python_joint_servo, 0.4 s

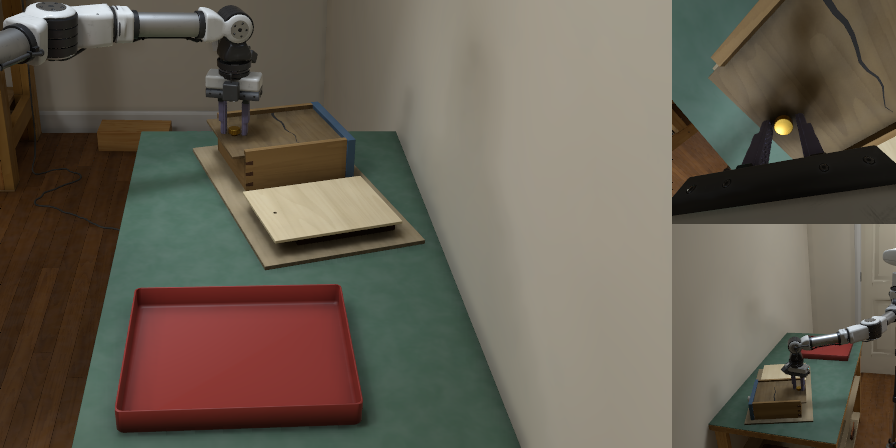R joints -36 89 96 53 88 85 120, 905 108 106, 0 1 -100, 67 -74 -1, 33. Torso joints 668. Base. Camera -182 -1336 865, 61 63 -48, 73 -68 4
arm.servo_j([-0.620, 1.558, 1.676, 0.931, 1.530, 1.485, 2.093])
arm.gripper.move(0.033)
torso.move(0.668)
base.move(0.000, 0.000, 0.000)

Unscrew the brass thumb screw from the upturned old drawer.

arm.servo_j([-0.617, 1.556, 1.670, 0.921, 1.531, 1.490, 2.885])
